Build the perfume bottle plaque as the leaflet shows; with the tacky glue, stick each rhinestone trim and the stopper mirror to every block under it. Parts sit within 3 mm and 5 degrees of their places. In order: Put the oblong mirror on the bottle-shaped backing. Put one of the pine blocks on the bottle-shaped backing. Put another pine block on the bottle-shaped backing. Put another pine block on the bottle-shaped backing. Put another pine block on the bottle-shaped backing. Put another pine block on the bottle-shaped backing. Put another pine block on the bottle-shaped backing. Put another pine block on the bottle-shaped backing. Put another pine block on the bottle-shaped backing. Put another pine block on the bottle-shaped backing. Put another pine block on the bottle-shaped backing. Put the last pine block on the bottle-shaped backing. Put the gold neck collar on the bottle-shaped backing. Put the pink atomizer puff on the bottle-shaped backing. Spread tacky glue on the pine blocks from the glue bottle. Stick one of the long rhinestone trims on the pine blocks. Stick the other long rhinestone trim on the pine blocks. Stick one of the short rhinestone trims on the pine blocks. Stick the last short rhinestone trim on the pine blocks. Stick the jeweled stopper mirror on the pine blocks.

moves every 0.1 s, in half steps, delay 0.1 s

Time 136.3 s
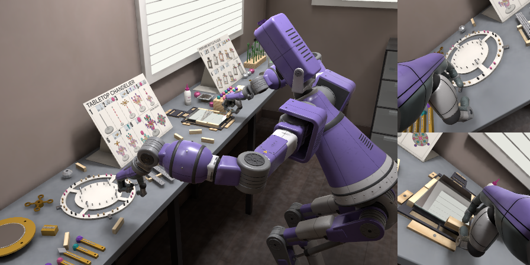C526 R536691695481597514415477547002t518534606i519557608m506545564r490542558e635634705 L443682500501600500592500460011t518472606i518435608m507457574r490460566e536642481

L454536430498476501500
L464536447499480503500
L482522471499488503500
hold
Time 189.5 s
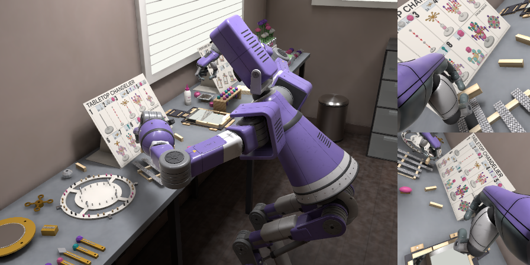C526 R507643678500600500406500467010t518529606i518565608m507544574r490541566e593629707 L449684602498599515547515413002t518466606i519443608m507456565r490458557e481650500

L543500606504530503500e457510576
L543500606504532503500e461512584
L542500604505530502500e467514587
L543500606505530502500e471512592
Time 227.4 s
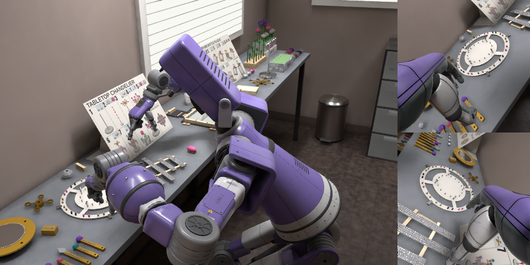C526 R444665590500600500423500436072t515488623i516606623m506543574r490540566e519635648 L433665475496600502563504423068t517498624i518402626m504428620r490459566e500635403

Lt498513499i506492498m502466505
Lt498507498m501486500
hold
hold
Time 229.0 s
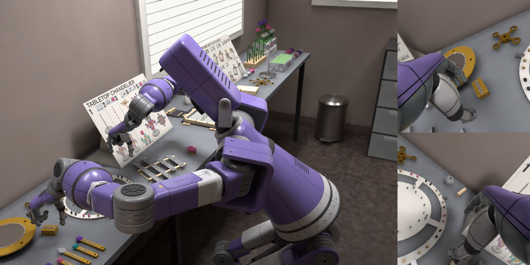C526 R423676568500600499413500549049t515503624i516591625m506543575r490540566e480625624 L385687483501600500600499495055t515487624i524417625m506417625r490459566e464633430

R437526490502540500500e448504437
R416530502500518500500e461514452
R402536522
R399534538500502502500
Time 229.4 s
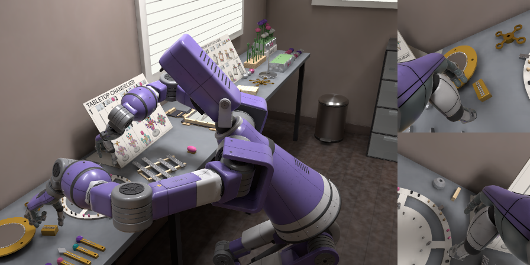C526 R405682569501600500424501565049t515503624i516591625m506543575r490540566e470628613 L384687483500600500600500496056t515489624i524417625m506417625r490459566e464633430

R404532547
R405534555
R417530556e488520481
R435524551
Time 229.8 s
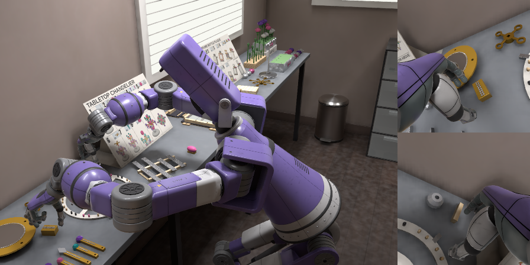C526 R386689580501600500425501566049t515503624i516591625m506543575r490540566e466634607 L384687483500600500600500496056t515489624i524417625m506417625r490459566e464633430

R465512532
R487506513
R498500502
hold
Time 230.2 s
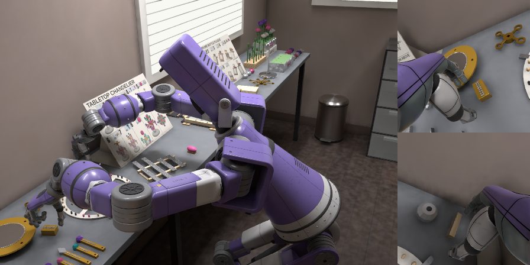C526 R382691584500600500424500565049t515503624i516591625m506543575r490540566e465635606 L384687483500600500600500496056t515489624i524417625m506417625r490459566e464633430

R498502502
R487510507
R477520512500498500500
R481524510 L500500500
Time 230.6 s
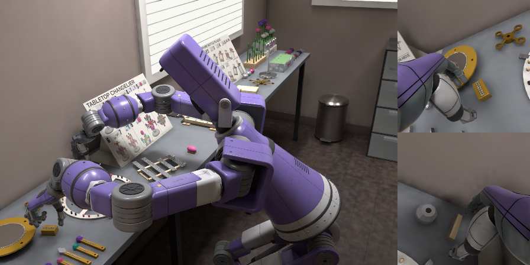C526 R378694585500600500424500565049t515503624i516591625m506543575r490540566e465637605 L384687483500600500600500496056t515489624i524417625m506417625r490459566e464633430

R490524505
R498524500
R500522500
R500514500
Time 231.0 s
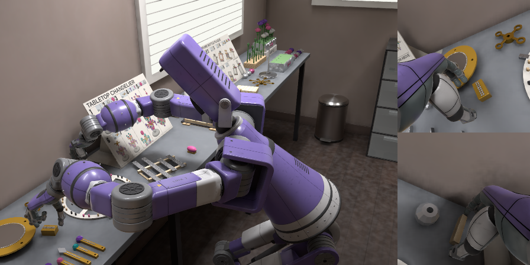C526 R378698586500600500424500565049t515503624i516591625m506543575r490540566e464640604 L384687483500600500600500496056t515489624i524417625m506417625r490459566e464633430

hold
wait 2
Rt500506500i500494500
hold
Rt500506500i500494500
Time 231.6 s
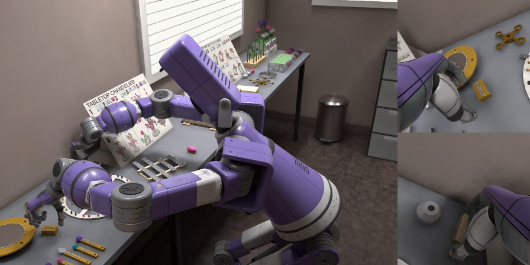C526 R378699586500600500424500565042t515507624i516586625m506543575r490540566e464640604 L384687483500600500600500496056t515489624i524417625m506417625r490459566e464633430

Rt499505500i499494500
Rt499504500i499495500
Rt500499500i500499500
Rt501504500i501496500m500500499
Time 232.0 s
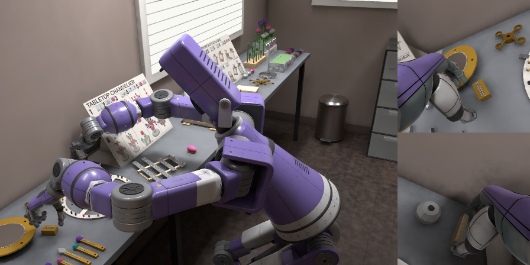C526 R378699586500600500424500565038t515509624i515582625m506543575r490540566e464640604 L384687483500600500600500496056t515489624i524417625m506417625r490459566e464633430

Rt501508500i501493500m500500497r500500497
hold
Rt500508500i500493500m500500497r500500497
Rm500500497r500500497
Ri500492499m500500497
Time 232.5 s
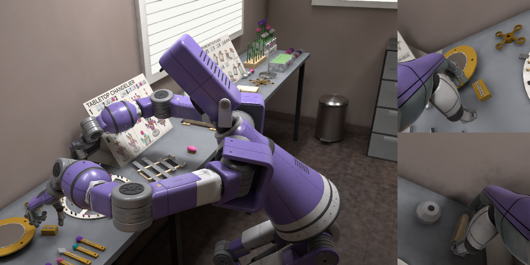C526 R378699586500600500424500565037t515511625i515582626m506543571r490540562e464640604 L384687483500600500600500496056t515489624i524417625m506417625r490459566e464633430

Rm500500497r500500497
L493508511
Ri501493500m500500497r500501498 L479524528
L473536533500502502500
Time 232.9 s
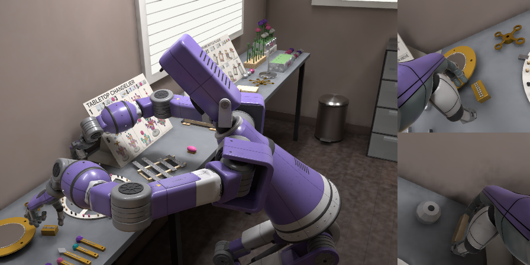C526 R378699586500600500424500565037t515511625i515582625m506543567r490541559e464640604 L382690487501600500600499496056t515489624i524417625m506417625r490459566e462634433

L482536522
Rm500501498r500501499 L491532509
L498534502e495510507
L500536498e498508502
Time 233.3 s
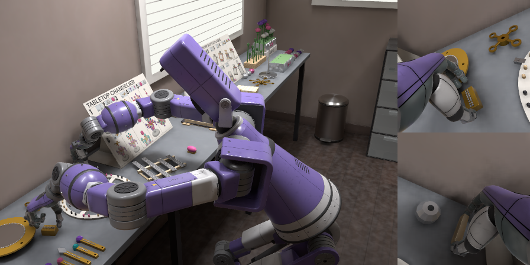C526 R378698586500600500424500565037t515511625i515582625m506544565r490542558e464640604 L380694489498600500600502495053t515489624i524417625m506424623r490459566e460637436

L500528496
L499524494m500489502
Lm500488503
Lm500486503
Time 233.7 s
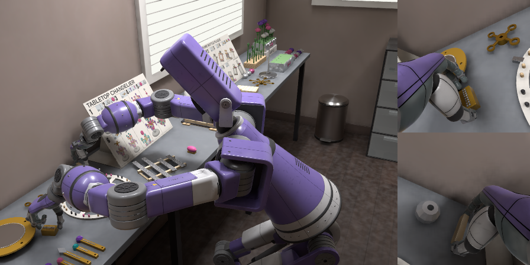C526 R378698586500600500424500565037t515511625i515582625m506544564r490542558e464640604 L380695490496600500600504495052t515489624i524417625m506426623r490459566e460637436

L499516494t500503500i500498500m500479504
L499504494501500492500m499477504
L497492494i500498500m499476503
L493482495m499476501
L493482495m499478500
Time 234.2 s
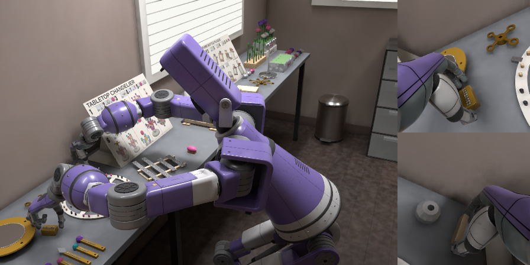C526 R378699586500600500424500565037t515511625i515582625m506544564r490542558e464640604 L381694490499600501600501494059t515491624i524415625m507419626r490459566e460636436

Lm499479500
L493490495m498479499
Lm500504500
Lm501514500
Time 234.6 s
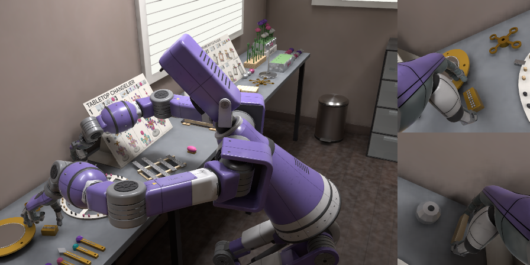C526 R378699585500600500424500565037t515511625i515582625m506544564r490542558e464640604 L380692489500600501600500495070t515492624i524415625m505397625r490459566e460635436

Lm501515500
Lm500509499
L504500504
L511502509
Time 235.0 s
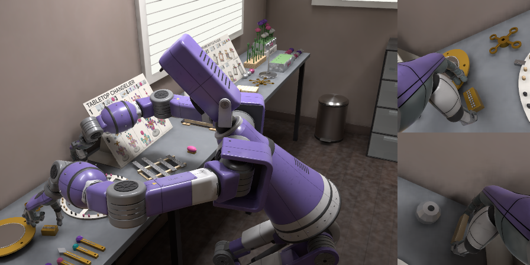C526 R378699586500600500424500565037t515511625i515582625m506544564r490542558e464640604 L380691489500600501600500495062t515492624i524415625m506414625r490459566e460635436

L517502512
L519502514
L515504513
L507510507
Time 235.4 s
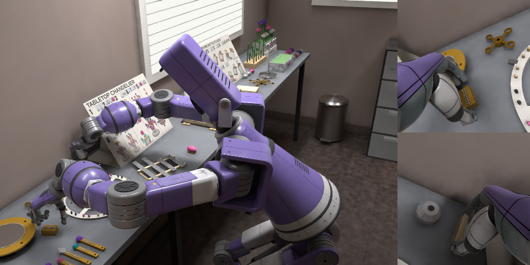C526 R378699586500600500424500565037t515511625i515582625m506544564r490542558e464640604 L383692492500600501600500495062t515492624i524415625m506414625r490459566e460635435

L504516504
L502516502
L500512500
L502508500
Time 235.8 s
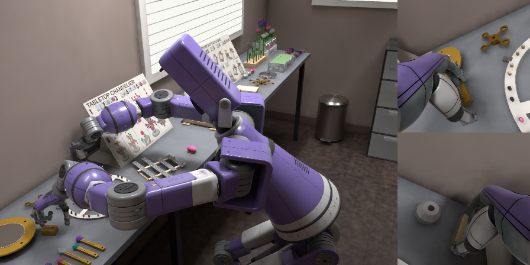C526 R378699586500600500424500565037t515511625i515582625m506544564r490542558e464640604 L384695492500600501600500495062t515492624i524415625m506415625r490459566e460636436

L506508499e500494500
L510510499m501500501
L512510499
R498500500 L516512498
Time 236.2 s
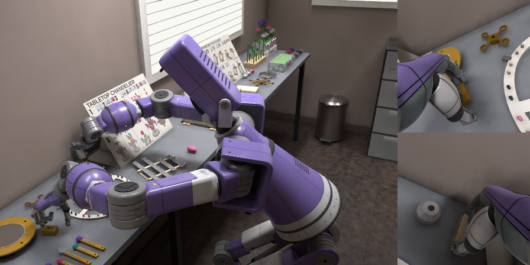C526 R378699586500600500424500565037t515511625i515582625m506544564r490542558e464640604 L385695493499600501600501495063t515492624i524415625m506413625r490459566e461635435

L516514498m500503501
L518514498
L516516498
L516516498m500505502
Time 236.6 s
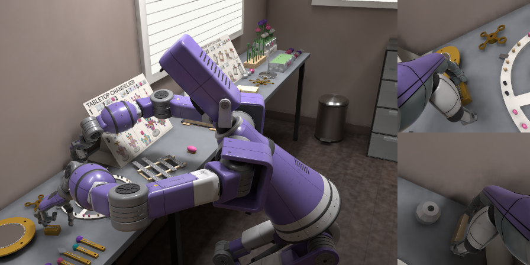C526 R378699586500600500424500565037t515511625i515582625m506544564r490542558e464641604 L388695493498600501600502494063t515492624i524415625m507412625r490459566e462636433

L512512497m500506502
L506508497
L500502498m499506501
L498492496
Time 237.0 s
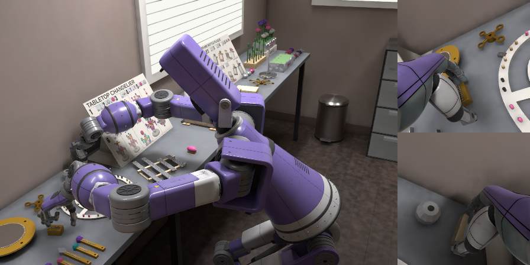C526 R378699586500600500424500565037t515511625i515582625m506544564r490542558e464641604 L389694492498600501600502494061t515492624i524415625m507415626r490459566e462635432

L493488493
L487490487m500499499
L483498486m500497499
L481502486
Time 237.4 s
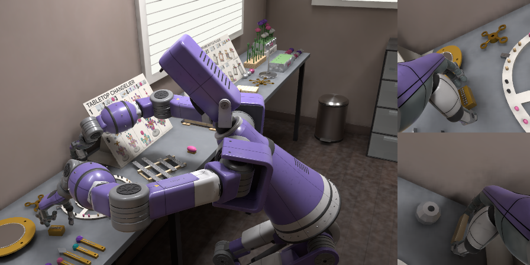C526 R378699586500600500424500565037t515511625i515582625m506544564r490542558e464641604 L387693490500600501600500495060t515492624i524415625m506418626r490459566e462635433

L483502490m500498500
hold
hold
hold
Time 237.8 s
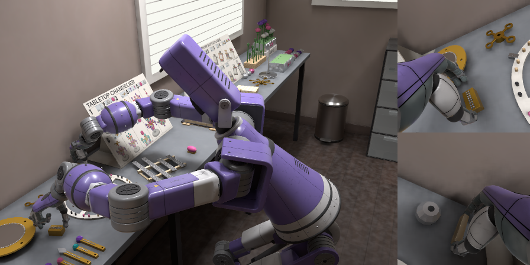C526 R378699586500600500424500565037t515511625i515582625m506544564r490542558e464641604 L384693489500600501600500495061t515492624i524415625m506415626r490459566e462635433

L504510500t500498500i500501500m500501500
L508520499500502500500t500493500i500503500m500503499r500500499
L506524499t500498500i500501500m500501500r500501500
L502520500t500494500i500503500m500503500r500500499
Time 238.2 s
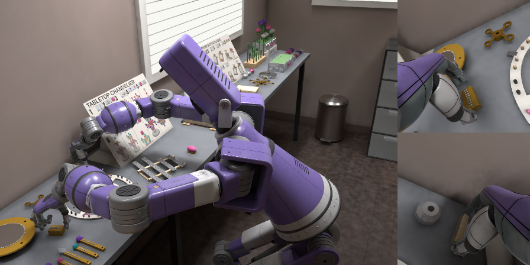C526 R378699586500600500424500565037t515511625i515582625m506544564r490542558e464641604 L386696489500600501600500494055t515488624i524417625m506417625r490460565e462637432

L500514500t500502500i500501500m501500500r500500501
hold
Li500499500m500499500
hold
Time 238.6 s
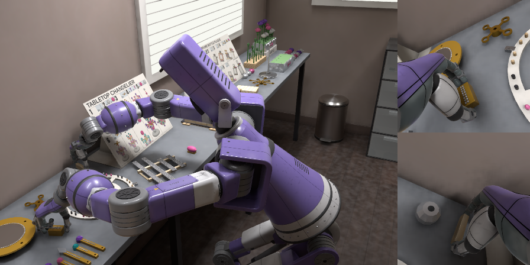C526 R378699586500600500424500565037t515511625i515582625m506544564r490542558e464641604 L386698489500600501600500494056t515489624i524418626m507417625r490460566e462638432

Lt500497500i500503500m500503500
Lt500495500i500505500m500505500
Lt500495500m500505500
Lt500495500i500505500m500505500
Lt500496500i500505500m500505500
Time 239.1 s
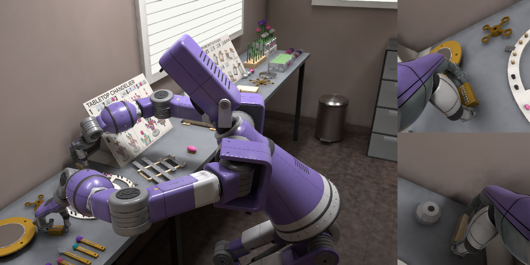C526 R378699586500600500424500565037t515511625i515582625m506544564r490542558e464641604 L386698489500600501600500494048t515485624i524422626m506422625r490460566e462638432

Lt500496500i500505500m500505500
Lt500496500i500505500m500505500
Lt500499500i500501500m500501500
Lt500494499i500502499m500502499r500500499
Lt501490499i500503499m500503499r500500497
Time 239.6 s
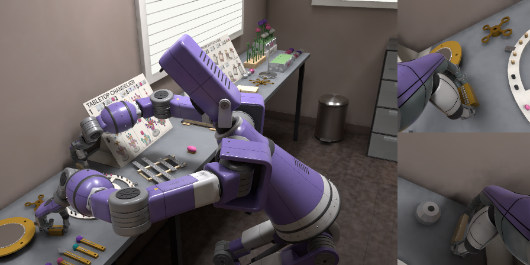C526 R378699586500600500424500565037t515511625i515582625m506544564r490542558e464641604 L386698489500600501600500494041t515483625i524426626m506426625r490460566e462638432

hold
Li499505500m500505499r500500497
Lr500500497
Li499506499
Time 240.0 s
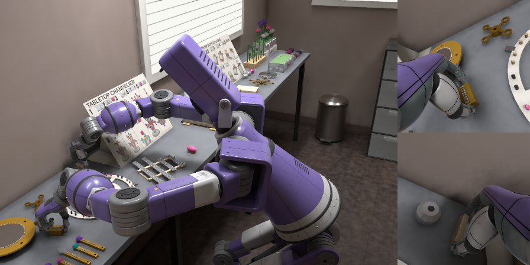C526 R378699586500600500424500565037t515511625i515582625m506544564r490542558e464641604 L386698489500600501600500494040t515481625i524426626m507426625r490459563e462638432

Rt502508499 Lr500500497
Lt500493499i500504499m500503499
L500498500t500497500i500501500m500501500r500500501
Lt500501500i500499500m500499500
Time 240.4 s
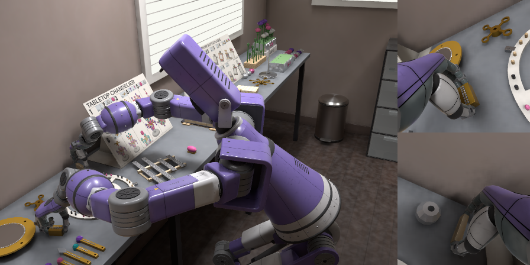C526 R378699586500600500424500565037t516511624i515582626m506544564r490542558e464641604 L386698489500600501600500494040t515482625i524427625m507426625r490459560e462638432

L500498500t500501500i500498500m500498500
Rt499507500 L500498500t500502500i500498500m500498500
Lt500502500i500497500m500497500
Lt500505500i500493500m500495500r500500501
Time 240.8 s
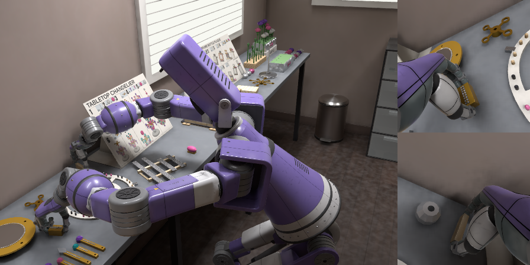C526 R378699586500600500424500565037t516511624i515582626m506544564r490542558e464641604 L386697489500600501600500494044t515484625i524425626m507424625r490459561e462638432

Lt500506500i500492500m500493500r500500503
Lt500504500i500495500r500500503
Lr500500503
hold
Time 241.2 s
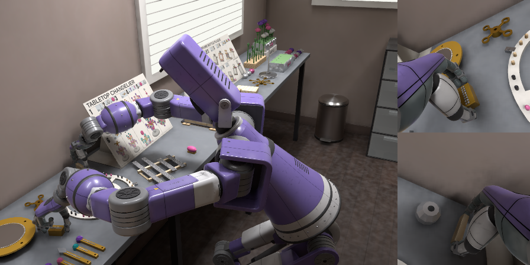C526 R378699586500600500424500565037t515511624i515582626m506544564r490542558e464641604 L386697489500600501600500494057t515489625i524417626m507417625r490460565e462638432

hold
L500504500r500500501
L500506500500502500500e500498500
Le502492500
hold
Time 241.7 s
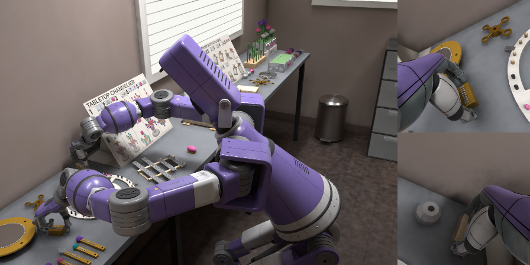C526 R378699586500600500424500565037t515511624i515582626m506544564r490542558e464640604 L386698489500600501600500493057t515490625i524417626m507417625r490460566e462637432

L500500500
hold
Lt500498500i500503500m500503500
Lt500496500i500505500m500505500
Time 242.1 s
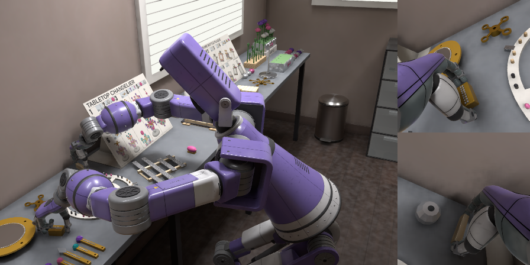C526 R378699586500600500424500565037t515511624i515582626m506544564r490542558e464640603 L386698489500600501600500493057t515489625i524418626m507418625r490460566e462637432

Lm500505500
Lt500496500i500505500m500505500
Lt500496500i500505500m500505500
Lt500496500i500505500m500505500
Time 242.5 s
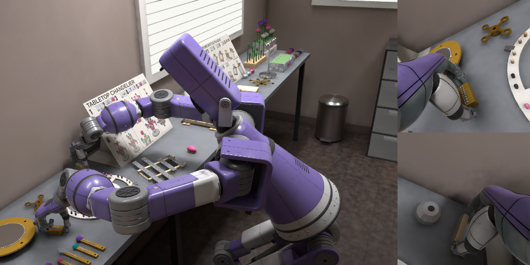C526 R378699586500600500424500565037t515511624i515582626m506544564r490542558e464640603 L386698489500600501600500493047t515485625i524423626m507423626r490460566e462637432

Lt500496500i500506500m500505500
Lt500500499i500506500m500506500
Lt500497499i500501499m500501499
Lt500491499i500502499m499502499r500500498
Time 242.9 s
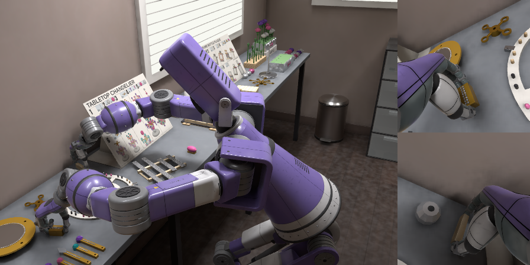C526 R378699586500600500424500565037t515511624i515582626m506544564r490542558e464640603 L386698488500600501600500493041t515485624i524429626m507429626r490460566e462637432

Lt501487499r500500497
Lt501490499i499503500m500503499
Lt501491499i499505500m500505499r500500497
Li499506499r500500497
